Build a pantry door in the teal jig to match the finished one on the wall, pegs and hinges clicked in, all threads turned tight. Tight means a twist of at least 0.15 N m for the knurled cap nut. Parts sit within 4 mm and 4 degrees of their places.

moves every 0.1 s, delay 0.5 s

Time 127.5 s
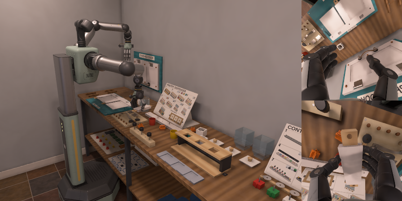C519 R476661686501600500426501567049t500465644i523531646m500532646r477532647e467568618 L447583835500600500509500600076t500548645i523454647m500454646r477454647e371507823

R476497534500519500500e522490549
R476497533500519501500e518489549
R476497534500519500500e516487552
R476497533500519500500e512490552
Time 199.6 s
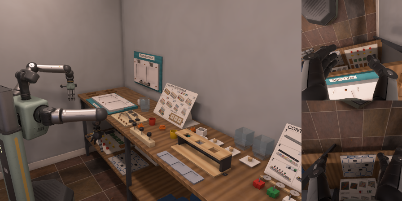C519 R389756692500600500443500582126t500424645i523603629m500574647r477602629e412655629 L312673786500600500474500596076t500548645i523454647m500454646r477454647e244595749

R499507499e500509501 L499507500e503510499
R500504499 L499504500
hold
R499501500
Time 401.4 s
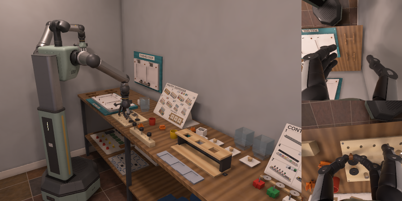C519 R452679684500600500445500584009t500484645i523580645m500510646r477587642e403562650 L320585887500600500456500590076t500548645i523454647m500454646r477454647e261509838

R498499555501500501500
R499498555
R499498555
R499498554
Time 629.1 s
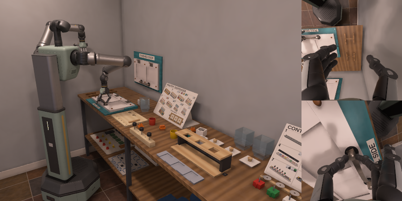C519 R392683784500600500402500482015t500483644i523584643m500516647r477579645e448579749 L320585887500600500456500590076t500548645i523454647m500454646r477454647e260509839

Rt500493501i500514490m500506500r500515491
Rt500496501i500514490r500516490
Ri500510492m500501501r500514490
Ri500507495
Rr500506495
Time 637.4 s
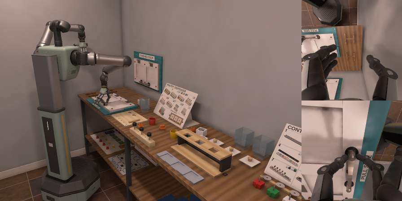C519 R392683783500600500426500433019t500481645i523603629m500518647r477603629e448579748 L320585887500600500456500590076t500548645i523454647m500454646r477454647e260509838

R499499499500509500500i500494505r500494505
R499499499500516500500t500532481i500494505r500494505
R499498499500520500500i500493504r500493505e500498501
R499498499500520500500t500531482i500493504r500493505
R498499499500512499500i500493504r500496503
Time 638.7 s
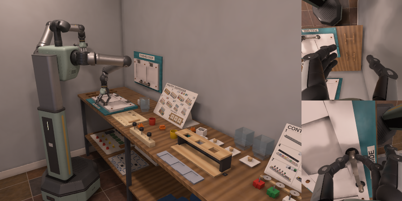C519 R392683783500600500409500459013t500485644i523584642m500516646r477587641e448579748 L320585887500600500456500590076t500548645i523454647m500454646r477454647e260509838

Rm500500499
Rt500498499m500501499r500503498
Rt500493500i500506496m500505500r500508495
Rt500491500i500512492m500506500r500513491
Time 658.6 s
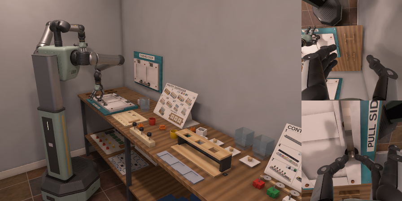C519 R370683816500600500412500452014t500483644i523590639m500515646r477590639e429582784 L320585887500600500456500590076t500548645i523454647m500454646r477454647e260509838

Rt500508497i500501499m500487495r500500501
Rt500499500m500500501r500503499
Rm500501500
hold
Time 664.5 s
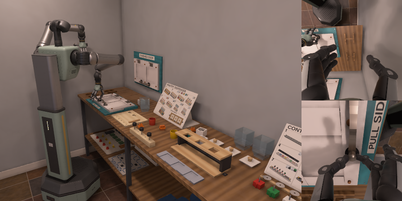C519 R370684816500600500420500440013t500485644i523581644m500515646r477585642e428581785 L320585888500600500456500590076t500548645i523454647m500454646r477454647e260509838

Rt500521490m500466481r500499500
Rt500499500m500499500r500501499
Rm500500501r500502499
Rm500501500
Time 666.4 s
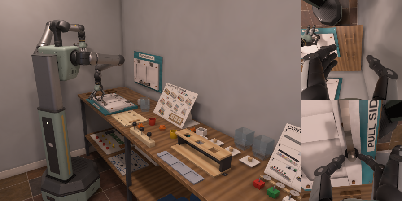C519 R370684816500600500414500448032t500474645i523599632m500524646r477600631e429582784 L320585887500600500456500590076t500548645i523454647m500454646r477454647e260509838

R503481493500499500500e504478499
R509485485500497500500e509479492
R516492474500494500500
R522496464500491500500
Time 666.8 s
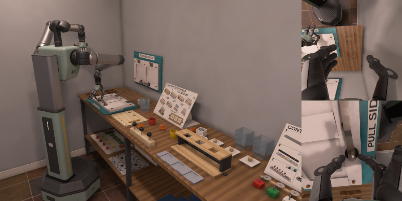C519 R370684816500600500414500448032t500474645i523601630m500524646r477602629e429581784 L320585887500600500456500590076t500548645i523454647m500454646r477454647e260509838

R527499458500490500500
R528499456500490500500
R526500459500490500500
R523501462500490500500
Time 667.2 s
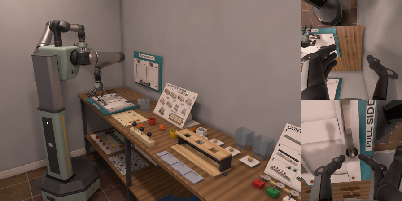C519 R372677813500600500415500447032t500474645i523602629m500524646r477602629e431574783 L320585887500600500456500590076t500548645i523454647m500454646r477454647e260509839

R517504471500493499500
R510509483500496499500
R504513493
R501515498
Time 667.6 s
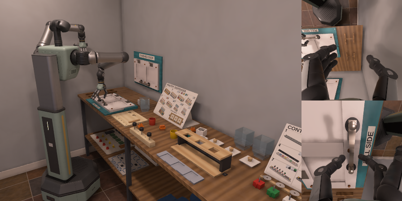C519 R385677794500600500425500434032t500474645i523602629m500524646r477602629e444573760 L320585887500600500456500590076t500548645i523454647m500454646r477454647e260509839

R499511500
R499505499500500500500
hold
hold
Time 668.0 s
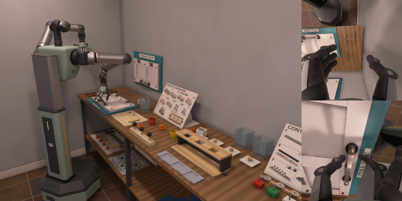C519 R391679783500600501432501427032t500474645i523602629m500524646r477602629e448574750 L320585887500600500456500590076t500548645i523454647m500454646r477454647e260509839

hold
hold
hold
R498499501
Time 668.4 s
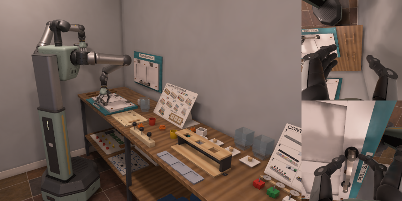C519 R392684783500600500432500427032t500474645i523602629m500524646r477602629e448577750 L320585887500600500456500590076t500548645i523454647m500454646r477454647e260509839

hold
hold
hold
R500499498t500504500m500497500
R501499498t500505500m500496500
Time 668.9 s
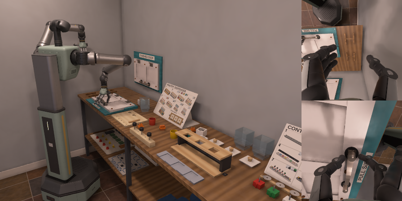C519 R391684783500600500432500427032t500474645i523602629m500524646r477602629e448577750 L320585887500600500456500590076t500548645i523454647m500454646r477454647e260509839

R501499498t500505500m500496500
Rt500505500m500496500
Rt500505500m500496500
Rt500505500m500496500
Rt500505500m500496500
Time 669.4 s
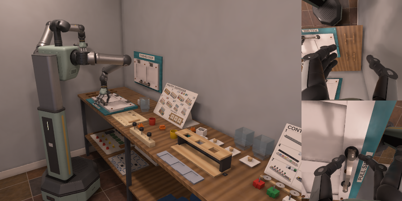C519 R392684783500600500432500427030t500476645i523602629m500523646r477602629e448577750 L320585887500600500456500590076t500548645i523454647m500454646r477454647e260509839

Rt500501500m500499500
Rt500516493i500497502m500476489r500497502
Rt500531482i500494505m500456471r500494505
Rt500540471i500494505m500447453r500494505
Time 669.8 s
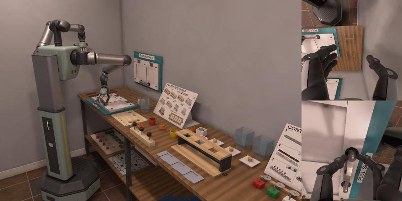C519 R392684783500600500432500427020t500481645i523602629m500518646r477602629e448577749 L320585887500600500456500590076t500548645i523454647m500454646r477454647e260509839

Rt500539472i500494505m500448455r500494505
Rt500539473i500494505m500447455r500494505
R498498499i500493505r500493505
Ri500493504r500493504
Ri500493504r500493504
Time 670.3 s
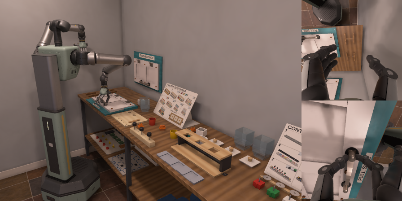C519 R392684783500600500432500427014t500484644i523599632m500515646r477599632e448577749 L320585887500600500456500590076t500548645i523454647m500454646r477454647e260509839

Ri500493504r500493504
Ri500493504r500493504
Ri500493504r500493504
Ri500493503r500494503
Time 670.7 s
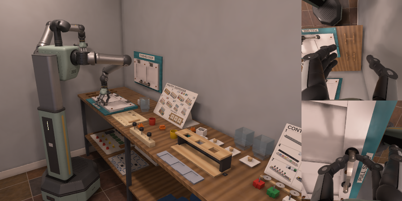C519 R392684783500600500432500427013t500485644i523592638m500516645r477592638e448577749 L320585887500600500456500590076t500548645i523454647m500454646r477454647e260509839

hold
hold
hold
R498498499500501500500
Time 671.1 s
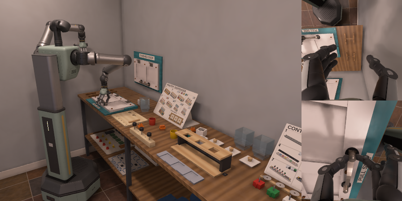C519 R392684783500600500432500427013t500485644i523582643m500516645r477582643e448577749 L320585887500600500456500590076t500548645i523454647m500454646r477454647e260509839

R498498499500508500500
R498498499500515500500
R498498499500518500500
R498498499500517500500
R498498500500511500500
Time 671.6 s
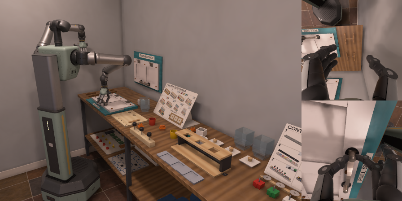C519 R392684783500600500432500427013t500485644i523578645m500516645r477579645e448577749 L320585887500600500456500590076t500548645i523454647m500454646r477454647e260509839

R498498501
R497498504501501500500t500532478m500460464r500499500
Rt500492504i500525484m500509506r500524484
Rt500490504i500520488m500513506r500518489
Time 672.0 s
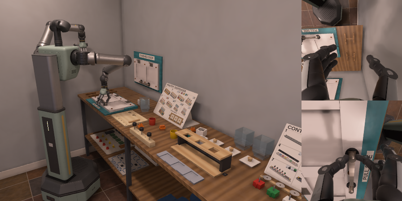C519 R392684783500600500420500440013t500485644i523577645m500515645r477579645e448578749 L320585887500600500456500590076t500548645i523454647m500454646r477454647e260509839

Rt500487504m500516505r500516490
Rt500486502i500507494m500520503r500509493
Rt500486501i500505496m500517501
Rt500492500i500504498m500509500
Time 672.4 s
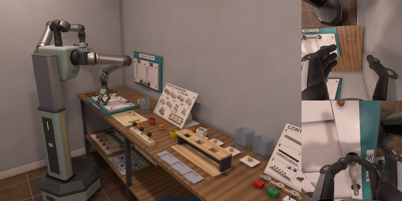C519 R392684781500600500414500448000t500492641i523578645m500503641r477578645e448578748 L320585887500600500456500590076t500548645i523454647m500454646r477454647e260509839

Rt500497500m500502500
Ri500502499m500498500
hold
hold
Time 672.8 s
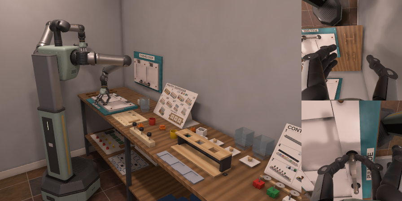C519 R392684783500600500414500448018t500482645i523597633m500517646r477598633e448578749 L320585887500600500456500590076t500548645i523454647m500454646r477454647e260509839

hold
R498499501500495500500
R497499502500490500500
R497499503500486499500
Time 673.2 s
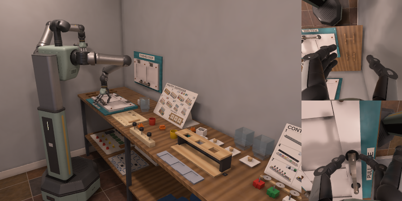C519 R392684783500600500414500448033t500474645i523602629m500525646r477602629e448578749 L320585887500600500456500590076t500548645i523454647m500454646r477454647e260509839

R497500503500484499500
R497500503500486500500
R497499502500489500500
R497499501501494500500
R498499500
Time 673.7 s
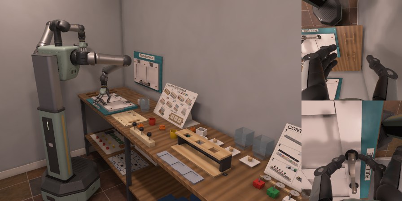C519 R391684783500600500420500440032t500474645i523603629m500524646r477602629e447578751 L320585887500600500456500590076t500548645i523454647m500454646r477454647e260509839

R499499499500500500500
hold
Rt500502500m500499500
Rt500505500m500495500
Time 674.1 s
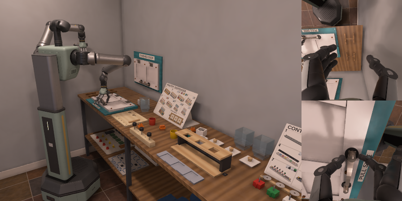C519 R391684785500600500432500426032t500474645i523603629m500524646r477602629e447578752 L320585887500600500456500590076t500548645i523454647m500454646r477454647e260509839

hold
Rt500505500m500495500
Rt500505500m500495500
Rt500505500m500495500
Rt500505500m500495500
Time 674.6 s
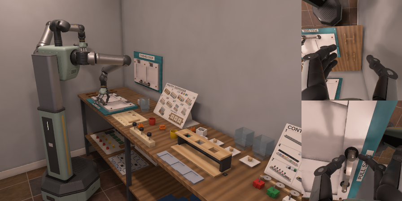C519 R390684785500600500433500426030t500476645i523603629m500523646r477602629e447578752 L320585887500600500456500590076t500548645i523454647m500454646r477454647e260509839

Rt500506498m500491497
Rt500520491i500497503m500470485r500496503
Rt500532481i500494505m500455468r500494505
Rt500535478i500492506m500451462r500494505
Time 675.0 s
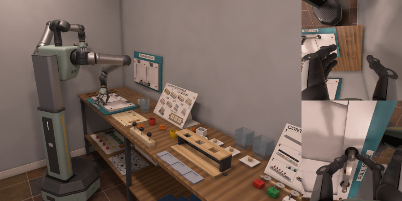C519 R390684785500600500433500426018t500481645i523603629m500517647r477602629e447578752 L320585887500600500456500590076t500548645i523454647m500454646r477454647e260509839

Rt500535477i500493505m500451461r500494505
R499498499500501500500t500535478i500494505r500494505
R499498499500507500500t500534479i500493504r500493505
R499498499500514500500i500493504r500493505e500499501
R499498499500517500500i500493504r500496503
R499498499500516500500i500493504r500496503
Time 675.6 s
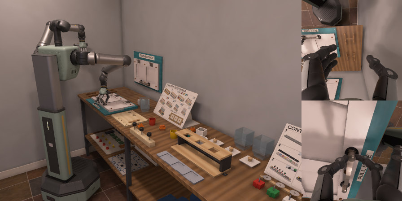C519 R390684785500600500433500426014t500484644i523598633m500515646r477598633e447578752 L320585887500600500456500590076t500548645i523454647m500454646r477454647e260509839

R499498499500510500500i500493504r500498501
R499498499500504500500i500493504r500499500
hold
Ri500496502r500504498
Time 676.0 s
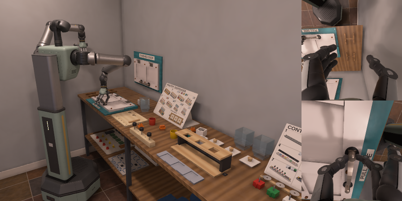C519 R390684785500600500424500435013t500484644i523588640m500515646r477590640e447578752 L320585887500600500456500590076t500548645i523454647m500454646r477454647e260509838

hold
hold
hold
R498497499r500500499
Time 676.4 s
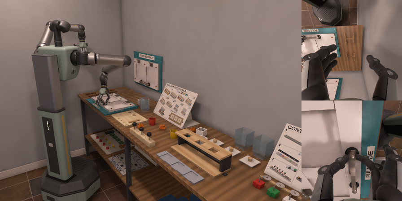C519 R391684785500600500417500445013t500484644i523582643m500515646r477585642e447579752 L320585887500600500456500590076t500548645i523454647m500454646r477454647e260509838

hold
Rr500498501
Rr500494503
hold
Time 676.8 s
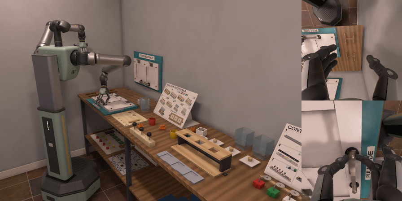C519 R391684785500600500417500445013t500484644i523578645m500515646r477588641e447579752 L320585887500600500456500590076t500548645i523454647m500454646r477454647e260509838

Rt500518492m500470485r500498501
Rt500501500m500499500r500504498
Rt500499500m500501500
hold
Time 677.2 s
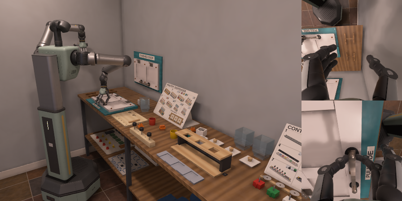C519 R391684785500600500417500445013t500484644i523578645m500515646r477587641e447579752 L320585887500600500456500590076t500548645i523454647m500454646r477454647e260509838

Rt500500499m500500499
hold
Rt500497499i500502499m500505500r500501499
Rt500493500i500513493m500507500r500508494
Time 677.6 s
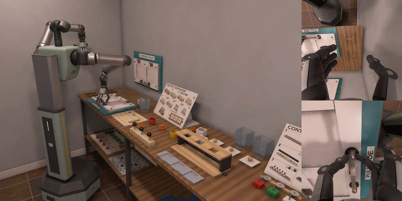C519 R390684785500600500417500445016t500483644i523578645m500516647r477585642e447578752 L320585887500600500456500590076t500548645i523454647m500454646r477454647e260509838

Rt500492500i500516490r500512492
Rt500495501i500517489m500503500r500512492
Ri500513491r500509493
hold
Ri500506495r500503497
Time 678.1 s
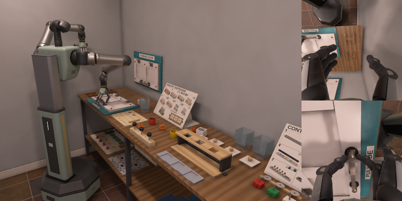C519 R390683785500600500416500445024t500479644i523581644m500521646r477588640e447578752 L320585887500600500456500590076t500548645i523454647m500454646r477454647e260509838

Rt500501500
hold
Ri500503497
hold
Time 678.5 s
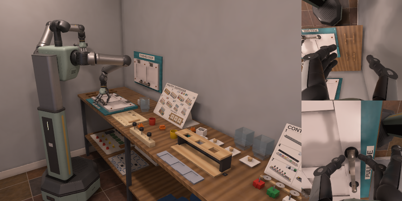C519 R390683785500600500416500445032t500474645i523600632m500524646r477601631e447578752 L320585887500600500456500590076t500548645i523454647m500454646r477454647e260509838

hold
hold
R499500499
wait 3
R500500500500496500500
R500500500500491500500
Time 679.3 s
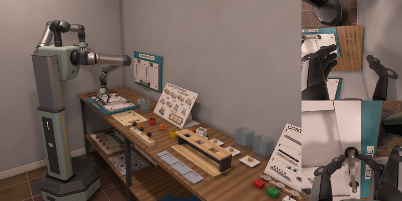C519 R390683785500600500416500445032t500475645i523600632m500524646r477602629e447578752 L320585887500600500456500590076t500548645i523454647m500454646r477454647e260509838

R499499500500487500500
R499499500501485500500
R499499499501487500500e499496502
R499500499500490500500
R499499500500494499500
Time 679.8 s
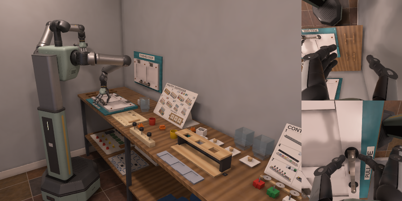C519 R390684785500600500420500440032t500475645i523600632m500524646r477602629e447579752 L320585887500600500456500590076t500548645i523454647m500454646r477454647e260509838

hold
R499499499500500500500
hold
Rt500501500i500503497m500499500
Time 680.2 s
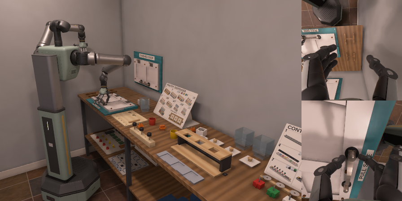C519 R390684785500600500432500427032t500475645i523600632m500524646r477602629e447578752 L320585887500600500456500590076t500548645i523454647m500454646r477454647e260509838

R500499499t500505500m500496500
R500499498
Rt500505500m500496500
Rt500505500m500496500
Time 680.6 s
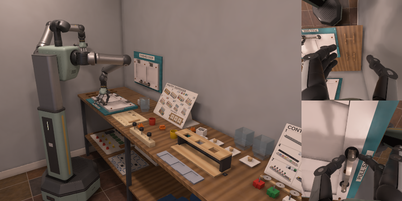C519 R390684785500600500435500424032t500475645i523600632m500524646r477602629e447577753 L320585887500600500456500590076t500548645i523454647m500454646r477454647e260509839

Rt500505500m500496500
Rt500505500m500496500
Rt500499500m500496500
Rt500507497i500503497m500490496r500499501
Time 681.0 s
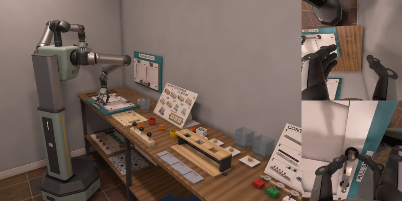C519 R391684785500600500434500424025t500478645i523599632m500521646r477602629e447577752 L320585887500600500456500590076t500548645i523454647m500454646r477454647e260509838

Rt500521490i500500499m500469484r500496504
Rt500533481i500497502m500455468r500494505
Rt500536478i500495504m500452463r500494505
Ri500496503r500494505
Ri500497502r500494505
Ri500498501r500493505
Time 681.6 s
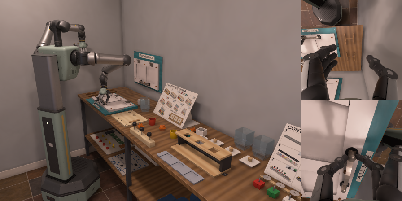C519 R391684784500600500434500424017t500482645i523599632m500516646r477602630e447577752 L320585887500600500456500590076t500548645i523454647m500454646r477454647e260509838

hold
hold
Ri500503498r500496502
Rr500495503
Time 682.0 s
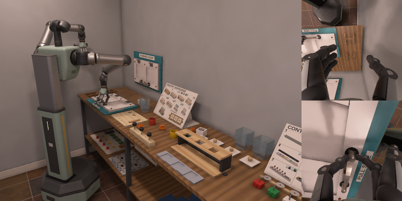C519 R391684785500600500434500425013t500484644i523591639m500515645r477596635e447577752 L320585887500600500456500590076t500548645i523454647m500454646r477454647e260509838

hold
R499498499500501500500i500503498r500495503
R499498499500506500500
R499498499500511500500
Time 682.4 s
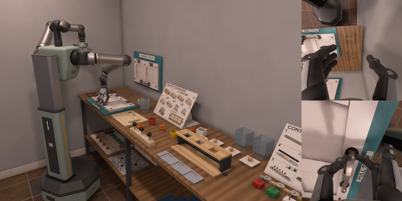C519 R391684785500600500434500425013t500484644i523585642m500515645r477588640e447577752 L320585887500600500456500590076t500548645i523454647m500454646r477454647e260509838

R499498499500513500500
R498498499500514500500
R498498500500514500500
R498498500500513499500
R498498500500509500500
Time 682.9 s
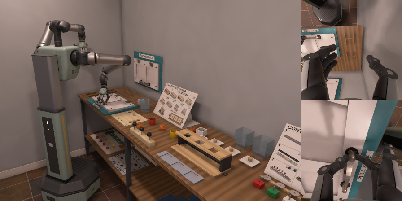C519 R391684785500600500432500427013t500484644i523586642m500515645r477583643e447578752 L320585887500600500456500590076t500548645i523454647m500454646r477454647e260509838

hold
hold
Rt500526486i500502499m500461475
Rt500509496i500501500m500485494
